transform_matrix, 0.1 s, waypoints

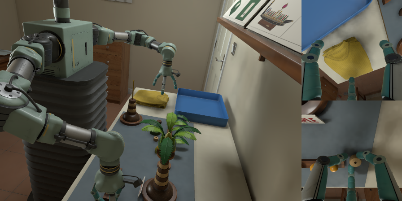R 410 -444 27, 1 0 -100, -49 -87 0, 29, tips 0 -20 145, 21 10 146, -22 11 146. L 480 362 140, 0 0 -100, 0 -100 0, 142, tips 0 82 147, 71 -41 147, -71 -41 147. Base. Camera 571 -909 648, -12 89 -43, 98 18 10
right matrix: 0.871 -0.491 0.006 0.410 -0.491 -0.871 -0.001 -0.444 0.005 -0.002 -1.000 0.027; gripper: 0.029; thumb: 0.000 -0.020 0.145; index: 0.021 0.010 0.146; middle: -0.022 0.011 0.146
left matrix: 1.000 0.001 0.002 0.480 0.001 -1.000 0.005 0.362 0.002 -0.005 -1.000 0.140; gripper: 0.142; thumb: 0.000 0.082 0.147; index: 0.071 -0.041 0.147; middle: -0.071 -0.041 0.147
base: 0.000 0.000 0.000

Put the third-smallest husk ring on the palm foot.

right matrix: 0.872 -0.490 0.002 0.409 -0.490 -0.872 0.003 -0.443 0.001 -0.004 -1.000 0.038; gripper: 0.014; index: 0.017 0.009 0.145; middle: -0.017 0.010 0.145
left matrix: 1.000 0.001 0.000 0.480 0.001 -1.000 -0.001 0.362 0.000 0.001 -1.000 0.141
